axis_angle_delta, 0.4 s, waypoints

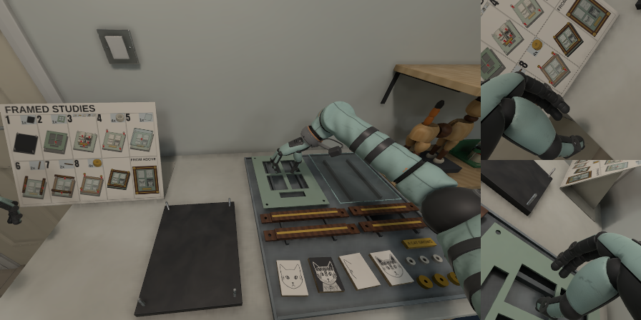R 610 -199 91, -1 1 -100, 23 97 1, 35, tips 13 16 105, 20 63 106, 6 63 106. L 440 447 122, 0 0 -100, -97 25 0, 30, tips 12 -18 104, 17 -61 105, 4 -61 105. Base. Head -6 27. Camera 187 -8 472, 78 -9 -62, -10 -100 2

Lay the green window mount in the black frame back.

right position: 3.2 -2.1 -2.6; rotation: -0.04 -0.03 1.00 13.0; gripper: 3.0; thumb: 0.0 0.2 -0.1; index: 0.0 -0.2 0.0; middle: 0.0 -0.3 0.0
left position: -0.1 0.0 0.0; rotation: -0.41 -0.34 -0.85 0.5; gripper: 3.1; thumb: 0.0 0.0 0.0; index: 0.0 0.0 0.0; middle: 0.0 0.0 0.0
base: 0.0 0.0 0.0
